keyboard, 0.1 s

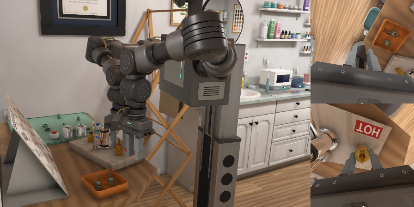R -131 475 1179, 0 100 0, 97 0 -26, 36. L -52 389 897, 0 100 0, -71 0 71, 28. Base. Camera 550, 1 24 97, 100 -3 0

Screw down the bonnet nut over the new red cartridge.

R> s1 z15
